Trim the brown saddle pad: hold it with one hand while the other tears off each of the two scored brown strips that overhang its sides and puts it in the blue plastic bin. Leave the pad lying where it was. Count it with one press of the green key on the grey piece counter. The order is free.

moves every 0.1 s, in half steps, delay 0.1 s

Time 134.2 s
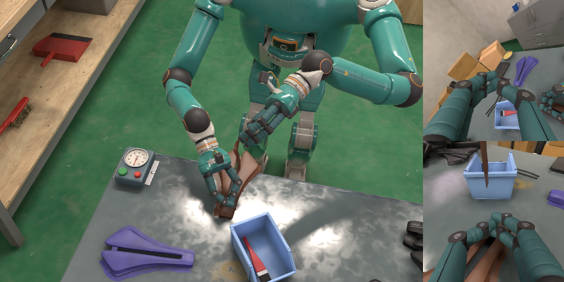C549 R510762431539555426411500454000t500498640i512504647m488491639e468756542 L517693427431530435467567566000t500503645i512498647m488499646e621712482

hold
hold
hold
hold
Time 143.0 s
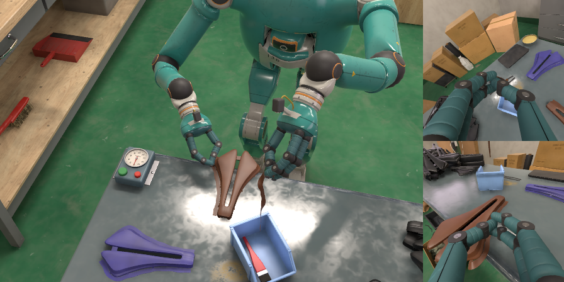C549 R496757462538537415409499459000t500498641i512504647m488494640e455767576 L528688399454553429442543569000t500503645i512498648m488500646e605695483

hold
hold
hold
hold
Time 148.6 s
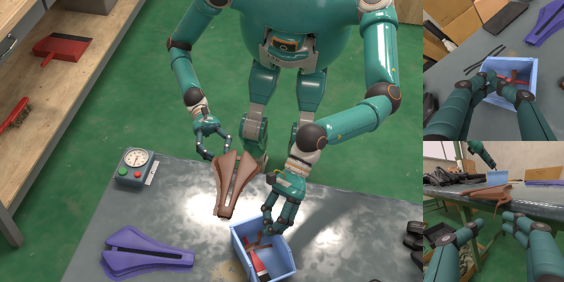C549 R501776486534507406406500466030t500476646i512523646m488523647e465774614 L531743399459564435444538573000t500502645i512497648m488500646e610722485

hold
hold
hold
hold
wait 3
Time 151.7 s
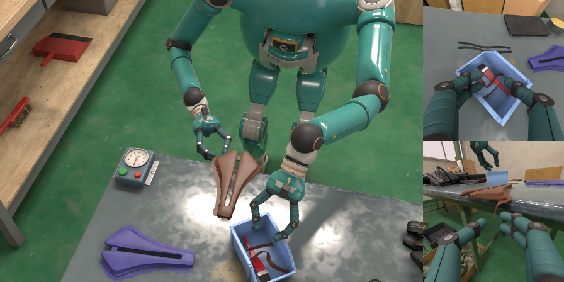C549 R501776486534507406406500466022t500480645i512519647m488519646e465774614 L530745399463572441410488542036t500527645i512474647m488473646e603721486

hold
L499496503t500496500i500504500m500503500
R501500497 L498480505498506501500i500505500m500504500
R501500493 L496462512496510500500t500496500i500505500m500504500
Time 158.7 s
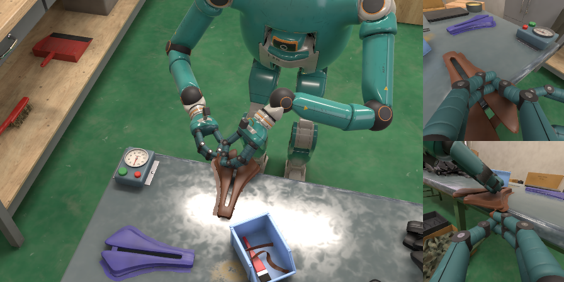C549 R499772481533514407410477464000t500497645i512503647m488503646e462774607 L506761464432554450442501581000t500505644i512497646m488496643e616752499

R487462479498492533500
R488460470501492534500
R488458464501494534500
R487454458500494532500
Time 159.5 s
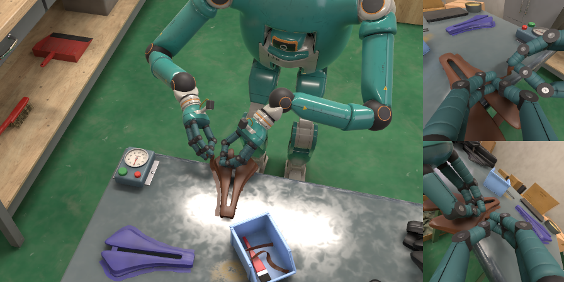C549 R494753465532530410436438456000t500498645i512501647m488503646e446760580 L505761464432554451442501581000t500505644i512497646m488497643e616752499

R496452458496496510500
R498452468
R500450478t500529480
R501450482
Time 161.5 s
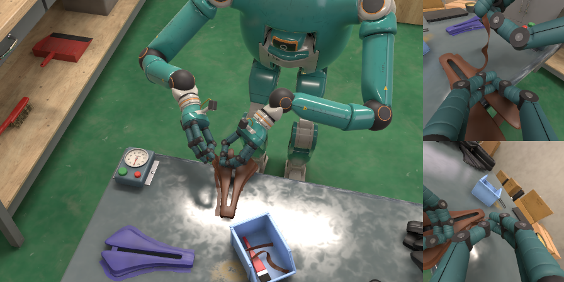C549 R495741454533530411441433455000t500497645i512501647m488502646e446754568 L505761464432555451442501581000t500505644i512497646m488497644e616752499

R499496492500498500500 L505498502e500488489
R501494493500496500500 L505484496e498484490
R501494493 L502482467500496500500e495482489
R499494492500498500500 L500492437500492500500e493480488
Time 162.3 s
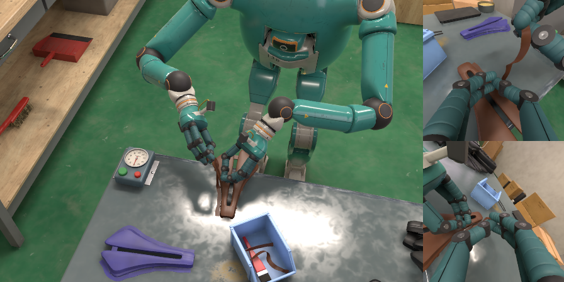C549 R495739451537531412443433453000t500497645i512501647m488502646e444751564 L506761447437557448436500577000t500505644i512497646m488496645e613745494

R501496493500496500500 L500544500
R501490491 L501546502
R499472487 L500548504
R500452485 Lm500499502
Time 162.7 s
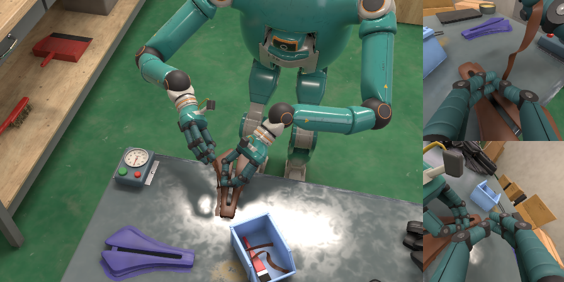C549 R496735449538530413444432452000t500497645i512501647m488502646e444749562 L506761447435554446436501577000t500505644i512497646m488496644e614748496

R500440483
R500440483
R500442483
R500444483 L502544506
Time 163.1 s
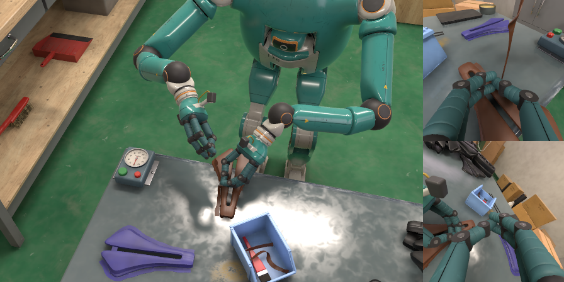C549 R496726446538533413445433450000t500497645i512500647m488502646e444743555 L505761447435554446437501577000t500505644i512497646m488498643e614748496

R500458478 L506530504
R500514474 L505514502
R501518471 L504498500e501486491
R500516474 L505484496
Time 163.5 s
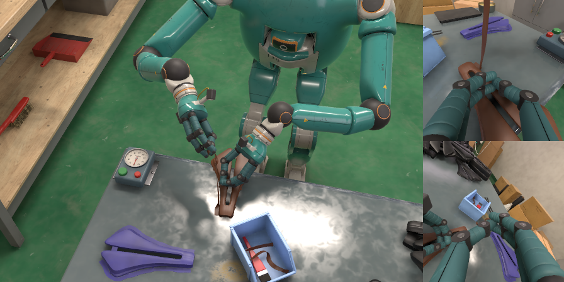C549 R496721441538530413444432452000t500497645i512500647m488502646e445741550 L506761447437557447436500577000t500506644i512497646m488497645e613747495

R501516476 L503482475
R501514476 L499490451
R499504481 L498498438
R498494490 L498500442
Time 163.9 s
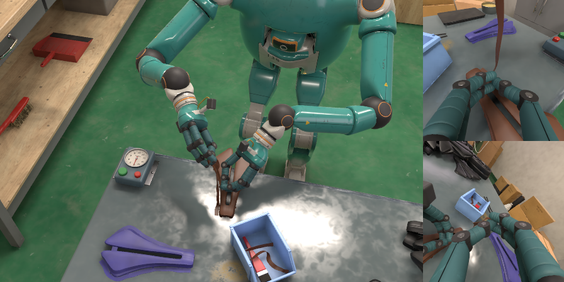C549 R496723436538531413444432452000t500497645i512500647m488502646e448741548 L506759438437557448436500577000t500505644i512497646m488496645e612742493

R500492494 L499514466
R500492494 L500532489e502506504
R499490492 L502544499
R499486492 L503548503t500494498i500506498m500503500
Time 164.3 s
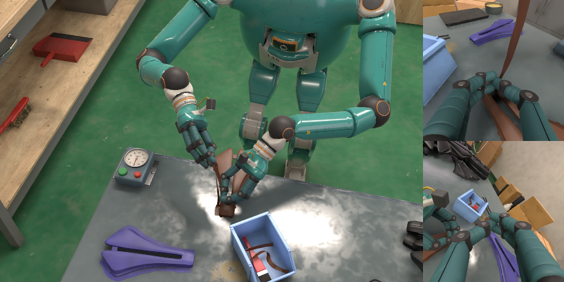C549 R496721435538531413444432452000t500497645i512500647m488502646e448739546 L506761433436555447437501577000t500505644i512497646m488497644e611742493

R499466492 L502550504t500483491i500515493m500510496
R499442492e494462481 Lt500474483i500522487m500518491
R497430493 Lt500474483i500522487m500518491
R497426493 Lt500477484i500519488m500517492
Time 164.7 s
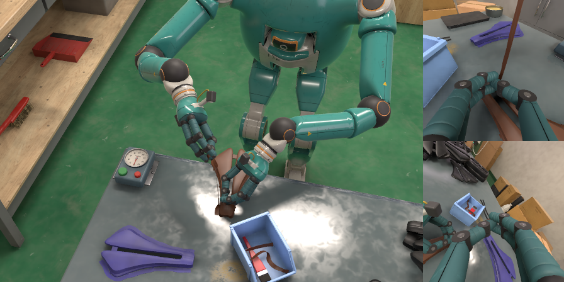C549 R496712433538532413445433451000t500497645i512500647m488502646e448733542 L506761433435554446436501577000t500501642i512501645m488499642e611743493

R500418496497500497500 Lt500483488i500514491m500512495
R502410499 Lt500490493i500508495m500502501
R499454498 Lt500496497i500503498m500498503
R498462494 Lt500502500i500499500m500493504
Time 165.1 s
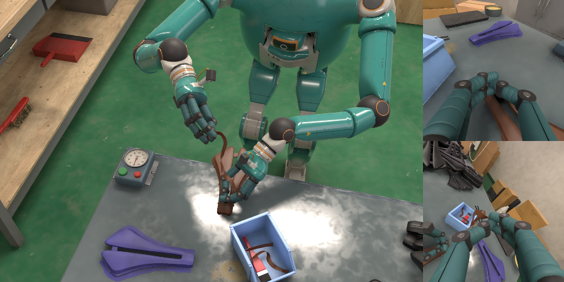C549 R497695433538530413444432452000t500497645i512500647m488502646e448724537 L505762433435554447437500577000t500500642i512500645m488503640e611743493

R498480494 Lt500506502i500496502m500490506
R498496496
Li500497501m500490506
Lt500505502i500497501
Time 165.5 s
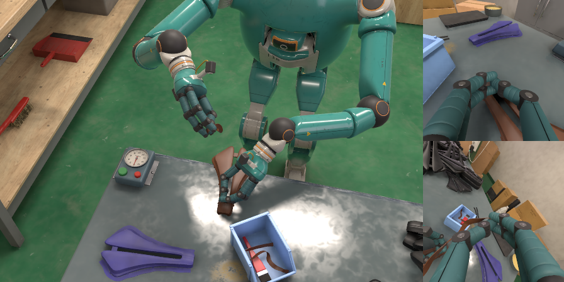C549 R497692433538530413444432452000t500497645i512500647m488502646e449722536 L505762433435554447437500577000t500503642i512499645m488502640e611743493

Lm500489506
Li500496501
R498504494 Lt500505501m500488506
Lt500506501
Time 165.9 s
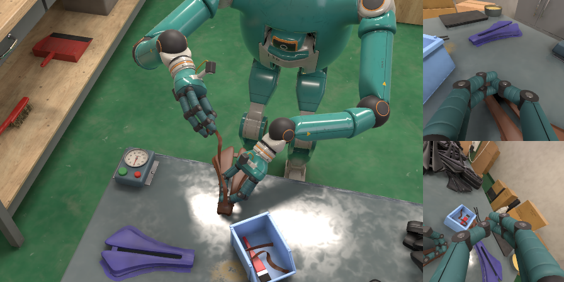C549 R497692433538530413444432452000t500497645i512500647m488502646e449722536 L505762433435554447437500577000t500503641i512498645m488502640e611743493

hold
R500504496 Lt500506502m500487507
Lt500506502
hold
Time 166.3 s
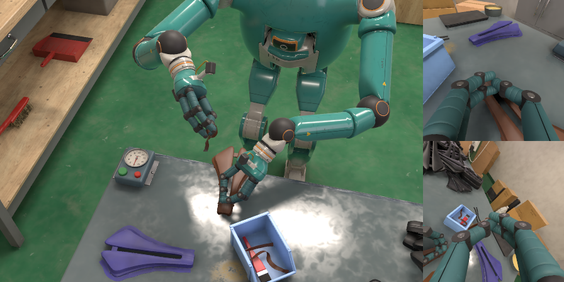C549 R497692433538530413444432452000t500498645i512500647m488502646e449722536 L505762433435554447437500577000t500505641i512495646m488502640e611743493

hold
Li500501500
hold
Li500502500
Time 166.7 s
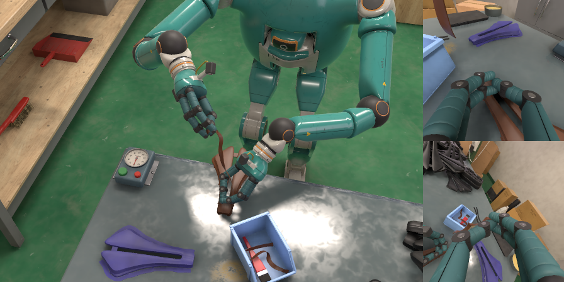C549 R497692433538530413444432452000t500498645i512500647m488502646e449722536 L505762433435554447437500577000t500505641i512495646m488502640e611743493

hold
hold
Lm500486507
Li500501499
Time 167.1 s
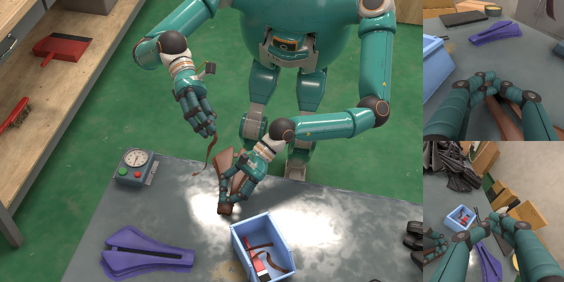C549 R497692433538530413444432452000t500497645i512500647m488502646e449722536 L505762433435554447437500577000t500506641i512496647m488502640e611743493

Li500502499
hold
hold
hold
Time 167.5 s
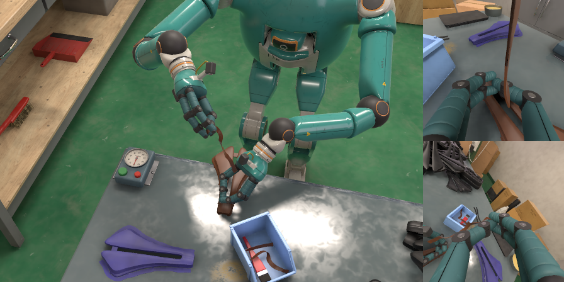C549 R497692433538530413444432452000t500498645i512500647m488502646e449722536 L505762433435554447437500577000t500506641i512497646m488503640e611743493

hold
hold
hold
Li500502499
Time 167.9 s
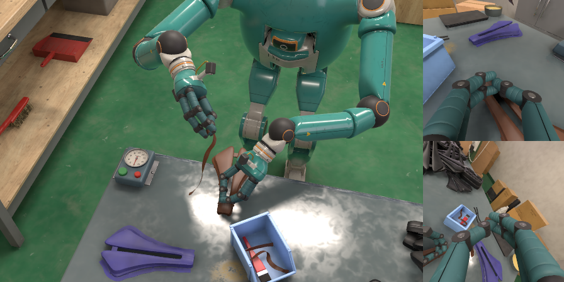C549 R497692433538530413444432452000t500498645i512500647m488502646e449722536 L505762433435554447437500577000t500506641i512497646m488502640e611743493

hold
hold
hold
hold
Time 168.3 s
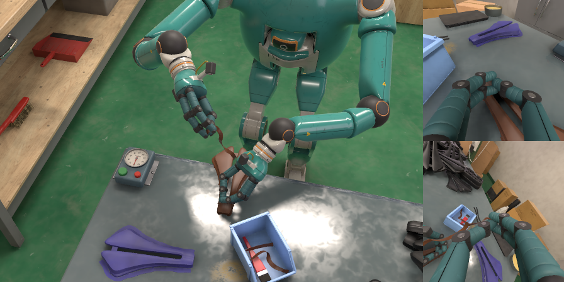C549 R497692433538530413444432452000t500498645i512500647m488502646e449722536 L505762433435554447437500577000t500506641i512497646m488502640e611743493

hold
hold
hold
hold
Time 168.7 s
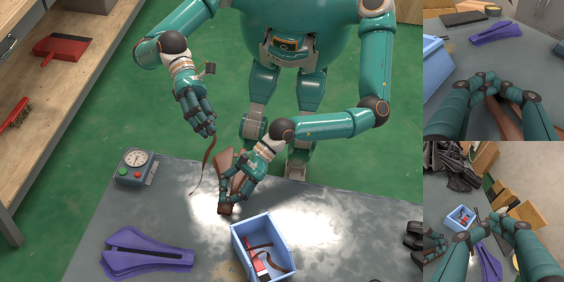C549 R497692433538530413444432452000t500498645i512500647m488502646e449722536 L505762433435554447437500577000t500506641i512497646m488502640e611743493

hold
hold
hold
hold
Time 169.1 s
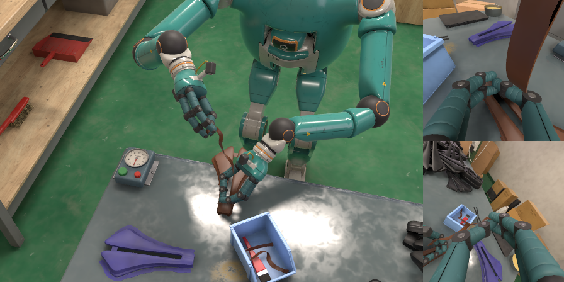C549 R497692433538530413444432452000t500498645i512500647m488502646e449722536 L505762433435554447437500577000t500506641i512497646m488502640e611743493

hold
hold
hold
hold
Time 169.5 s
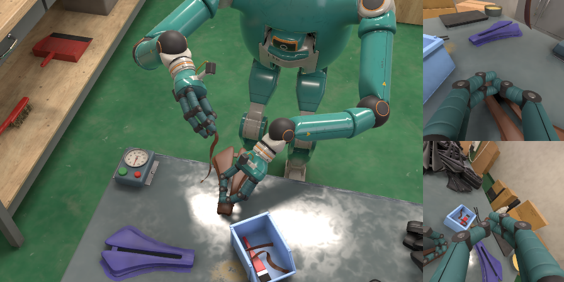C549 R497692433538530413444432452000t500498645i512500647m488502646e449722536 L505762433435554447437500577000t500506641i512497646m488502640e611743493

hold
hold
hold
hold
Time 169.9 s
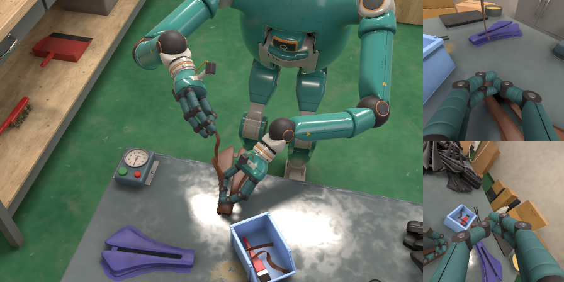C549 R497692433538530413444432452000t500498645i512500647m488502646e449722536 L505762433435554447437500577000t500506641i512497646m488502640e611743493

hold
hold
hold
hold
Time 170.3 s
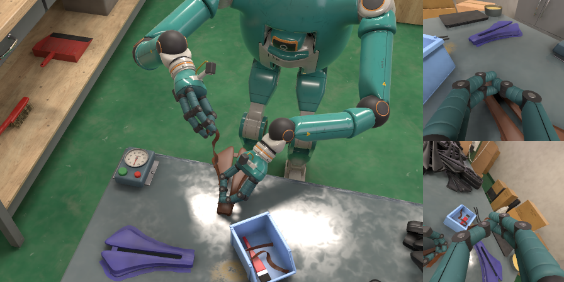C549 R497692433538530413444432452000t500498645i512500647m488502646e449722536 L505762433435554447437500577000t500506641i512497646m488502640e611743493

hold
hold
hold
hold
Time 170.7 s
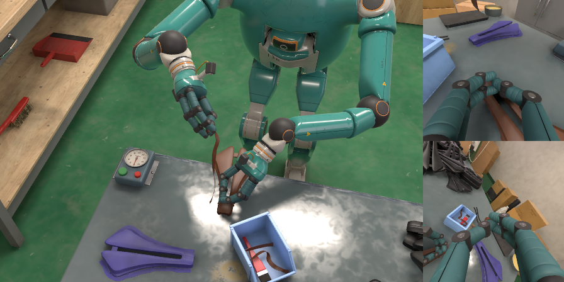C549 R497692433538530413444432452000t500498645i512500647m488502646e449722536 L505762433435554447437500577000t500506641i512497646m488502640e611743493

hold
hold
hold
hold
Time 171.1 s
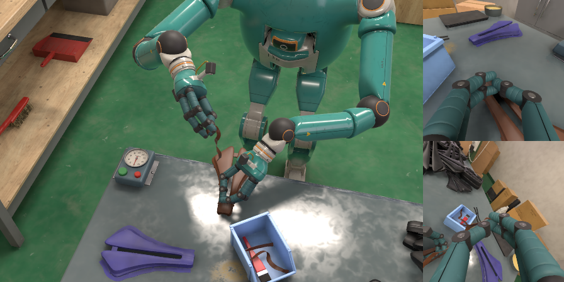C549 R497692433538530413444432452000t500498645i512500647m488502646e449722536 L505762433435554447437500577000t500506641i512497646m488502640e611743493

hold
hold
hold
hold
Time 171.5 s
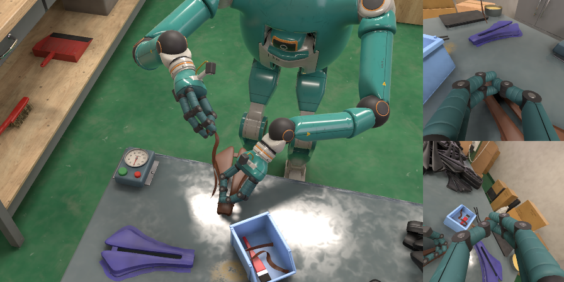C549 R497692433538530413444432452000t500498645i512500647m488502646e449722536 L505762433435554447437500577000t500506641i512497646m488502640e611743493

hold
hold
hold
hold
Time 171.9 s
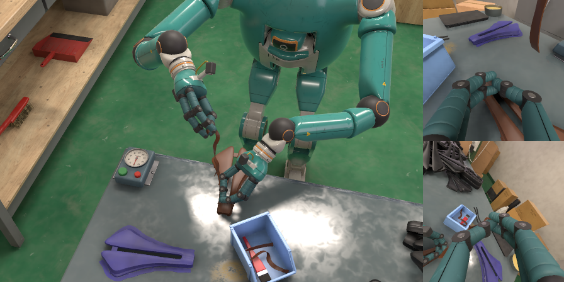C549 R497692433538530413444432452000t500498645i512500647m488502646e449722536 L505762433435554447437500577000t500506641i512497646m488502640e611743493

L508540503
R504500490502502499500 L508526503
R511498480506504498500 L507508501
R522494469507508497500 L507490501
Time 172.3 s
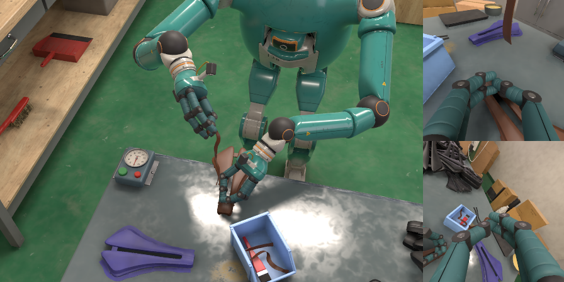C549 R498692431537532413443434452000t500498645i512500647m488502646e450721534 L505761434436556447437500577000t500506641i512497646m488502640e610742493

R530490462509512494500 L512470502m500487506
R536486455512516493500 L534450519500496500500e532486489
R543486448514518492500 L558446537500494500500t500508502i500498501m500496501e557492492
R554486437516520491500 L576450543500492500500t500505502i500498501m500500501e568498498
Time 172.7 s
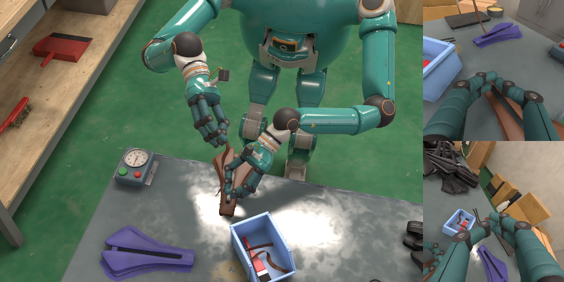C549 R507689419528539412433442453000t500498645i512501647m488502646e461714524 L515751439438557446434500575003t500513644i512497646m488489646e617740491

R558488431518522491500 L583454540500492500500t500503502e572496503
R553494435518522491500 L587462538500492500500m500502500e576496506
R546498443516520491500 L590468535502494499500t500499501m500504500
R538502450513518495500 L593474533502494499500t500497500m500504500
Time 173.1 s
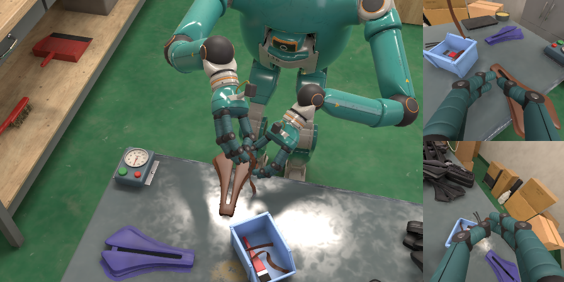C549 R517688407519548414424452456000t500498645i512501647m488502646e480702514 L531744446441557443430500572004t500514645i512496646m488490647e634739492

R531500459509514496500 L595476531500492500500t500496500m500504500
R523500471507510495500 L596480530500492500500t500496500e586486525
R516500481505506496500 L596480530502492499500t500496500e587478529
R509502490504504498500 L595480531502494499500t500496500m500502500e587474534
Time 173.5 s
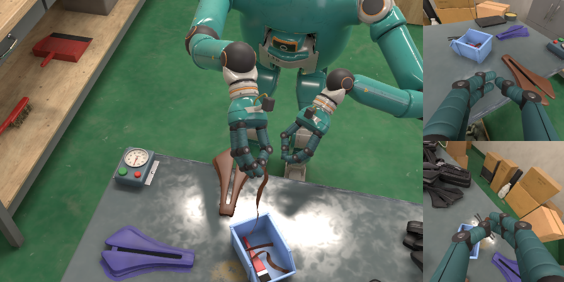C549 R522688400514552416419457460000t500498645i512501647m488502646e493693511 L553739452444557439426500567000t500510645i512496646m488494647e652737498

L592480529500494500500t500497498i500502499m500503498e585472539
L584482526500494500500t500486493i500511495m500513494e578470542
L571484521500494500500t500476485i500519489m500520489e564470541
L552488516t500476485i500520489m500520489
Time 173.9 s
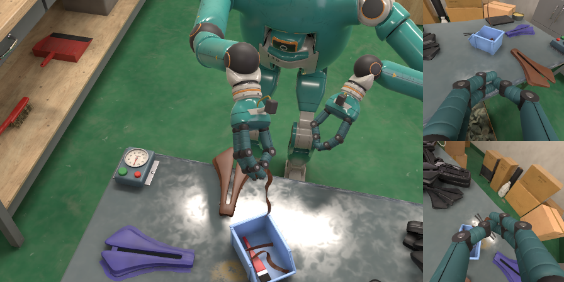C549 R523688400513553416419457460000t500498645i512501647m488502646e494692511 L572734459447557437423500564000t500503643i512500645m488500645e670730507

L534494510502498499500t500484490i500514493m500513493
L517498504502498499500t500491495i500508496m500508496
Lt500497498i500503499m500503499
Lt500503501i500498501m500498501
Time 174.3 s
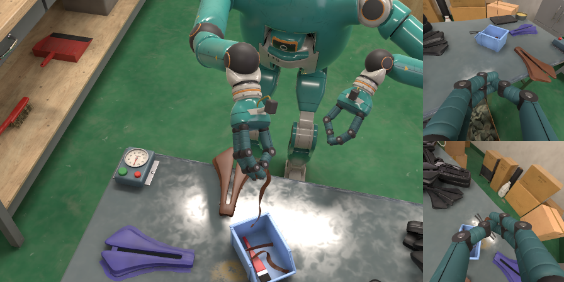C549 R523688399514553416419457460000t500498645i512501647m488502646e494692511 L576733460448557436422500563000t500505643i512499645m488499645e674728510

Lt500503501i500497501m500497501
hold
Li500499500
R500498500
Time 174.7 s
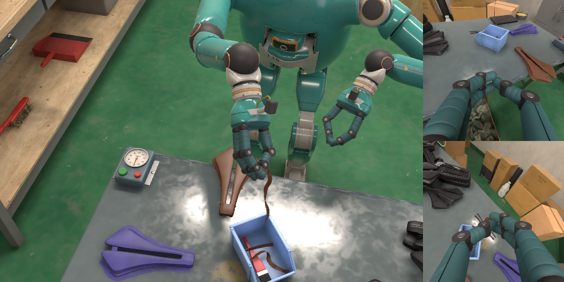C549 R523688399514553416419457460000t500498645i512501647m488502646e494692511 L576734460448557436422500563000t500507644i512497646m488497646e674728510

R502496504
hold
Lm500501500
hold
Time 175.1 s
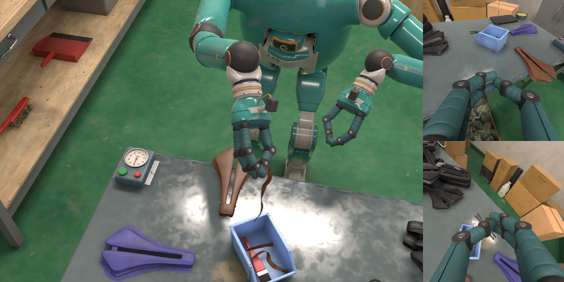C549 R523687400514553416419457460000t500498645i512501647m488502646e493692511 L575734460448557436422500563000t500507644i512497646m488497646e674728510

hold
Lt500499500i500501500
hold
hold
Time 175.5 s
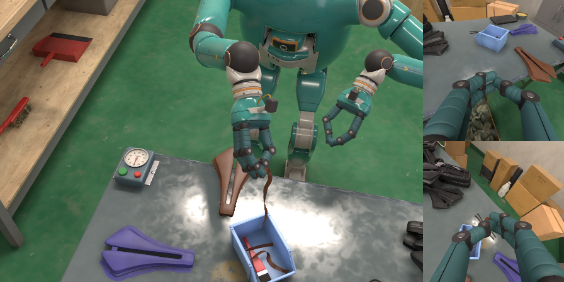C549 R523687400514553416419457460000t500498645i512501647m488502646e493692511 L575734460448557436422500563000t500507644i512498646m488497646e674728510

Lm500501499
hold
hold
Lm500501500
